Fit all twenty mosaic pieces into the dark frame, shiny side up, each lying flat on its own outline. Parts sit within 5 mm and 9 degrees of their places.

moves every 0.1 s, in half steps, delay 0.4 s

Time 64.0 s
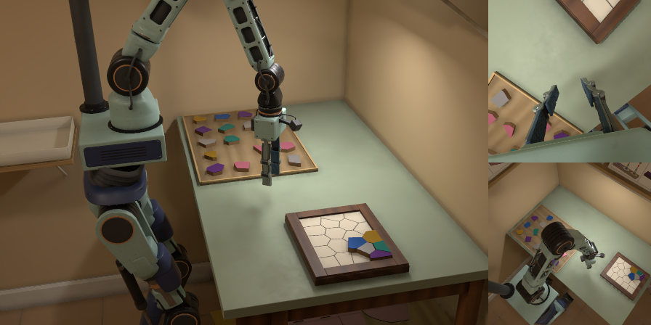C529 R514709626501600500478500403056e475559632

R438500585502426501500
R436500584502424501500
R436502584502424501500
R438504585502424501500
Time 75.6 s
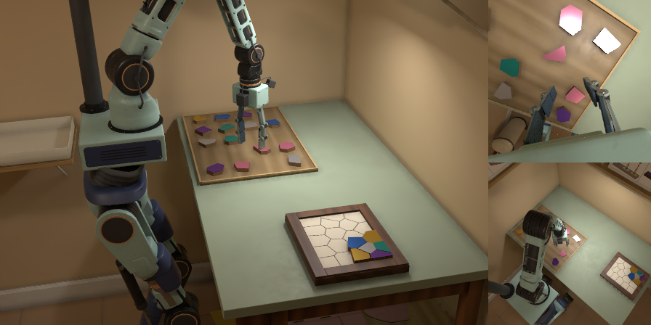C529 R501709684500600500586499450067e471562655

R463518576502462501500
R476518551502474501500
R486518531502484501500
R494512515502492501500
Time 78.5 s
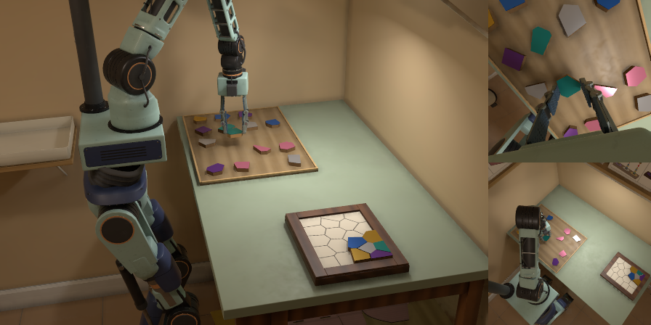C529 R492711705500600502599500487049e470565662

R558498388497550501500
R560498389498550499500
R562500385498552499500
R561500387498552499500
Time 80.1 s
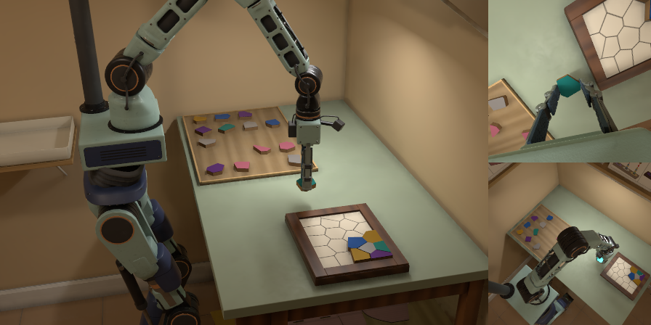C529 R545708606500600500489500401049e490573619

R551512405498542499500
R540514426499534497500
R527514448497524496500
R516514470497514496500
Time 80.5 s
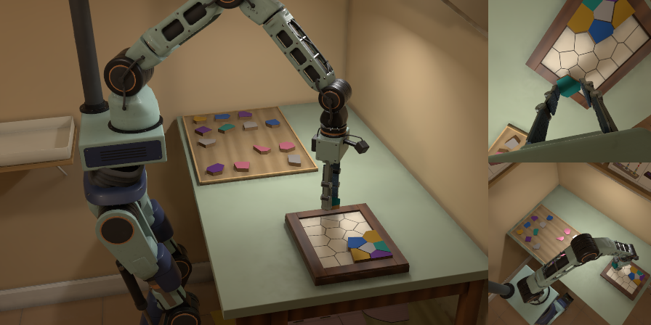C529 R558709581500600500452500412049e498585610

R507510486498506499500
hold
hold
hold
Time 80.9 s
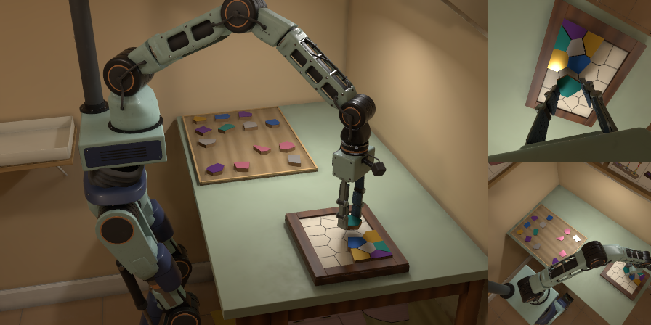C529 R566712567500600500433500425049e502595604

R503504504
R503510506500498500500
R503516506
R502518501
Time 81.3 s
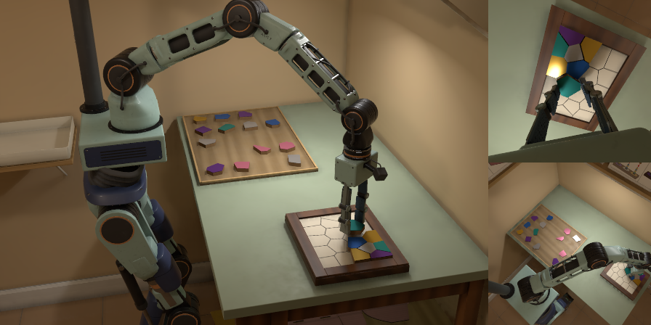C529 R567712565500600499432500426049e503595604

R502514496
R501506494
R500502496
hold
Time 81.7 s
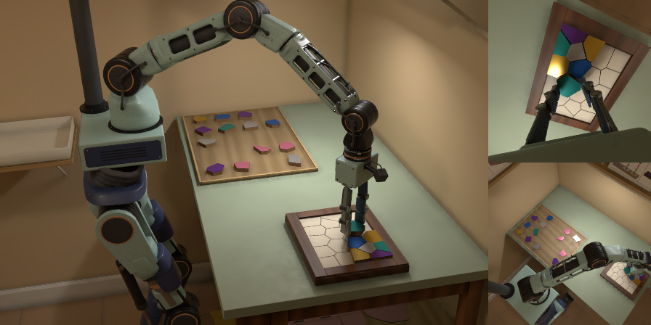C529 R567715567500600499433500426049e504597604

hold
hold
R500500500500500500510
R500500500500500500505
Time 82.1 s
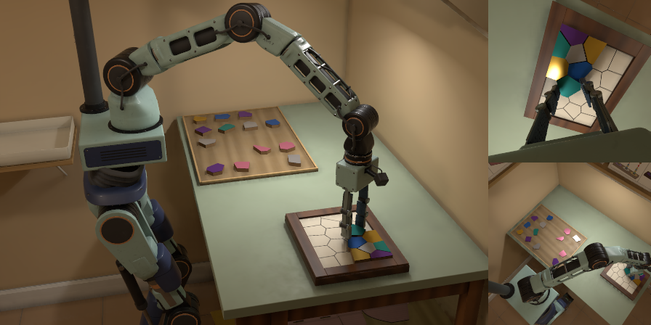C529 R567716565500600499433500426049e504598603

hold
hold
R500490500
R500474500
R496468507500500500508
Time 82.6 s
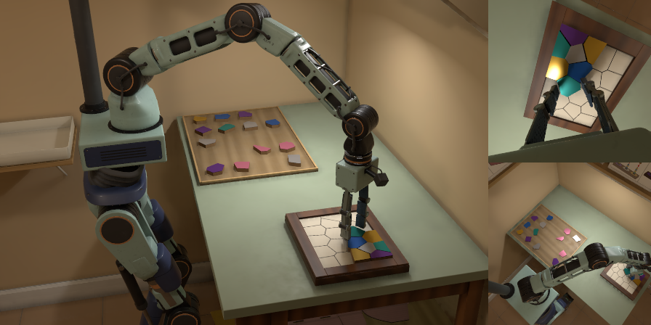C529 R567716566500600499433500426055e504598603

R486474518500498500500
R473484540500494500500
R452490567500490500500
R438494589500488500500
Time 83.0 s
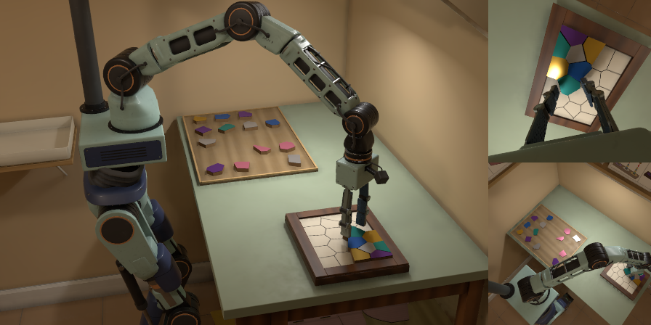C529 R567713566501600499433500426054e503595604

R432496597500488500500
R428498600502488501500
R428498600501488503500
R427500602501486503500
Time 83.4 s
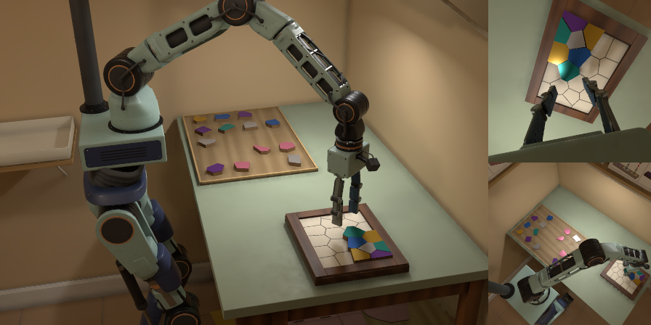C529 R559710577501600499437500422062e497583611

R429500603501486503500
R430500601501486503500
R430500601501486503500
R427500602502488501500
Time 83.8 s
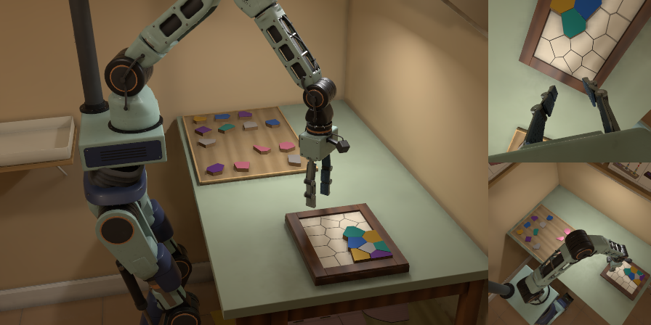C529 R544709599502600499445500417062e489571622

R428500600502488501500
R427500602501486503500
R430500601501486503500
R430500601502486501500
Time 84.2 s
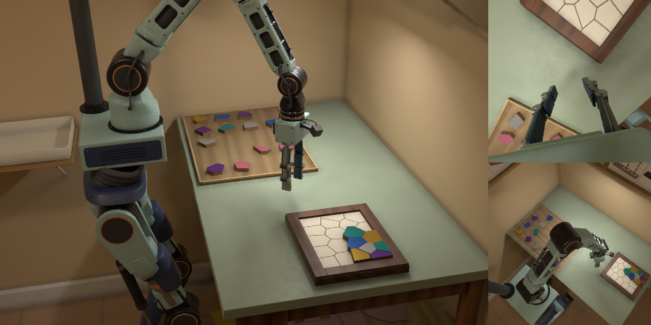C529 R528709621501600499454500411062e481564632

R431500599502486501500
R428500600502488501500
R430500601500488500500
R431502599500486500500
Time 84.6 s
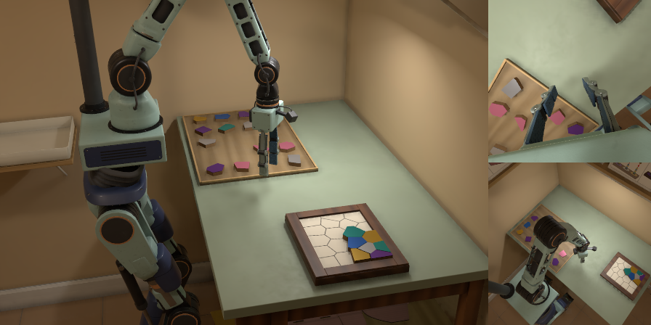C529 R513709643501600500463500407062e473560644

R430502601501486503500
R431502599502486501500
R431504599502486501500
R429508603502486501500
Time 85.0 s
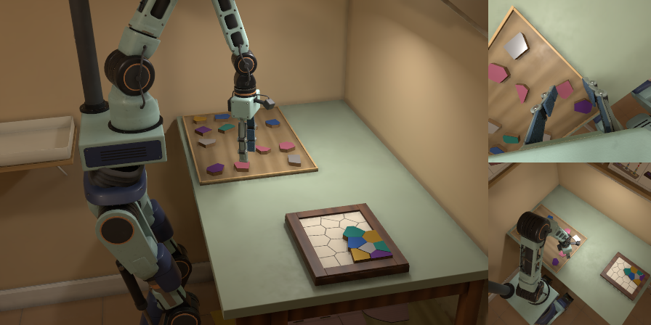C529 R497710665502600500472500404062e463558657

R431512602502488501500
R437514591502488501500
R445516575502490501500
R462518557502492501500
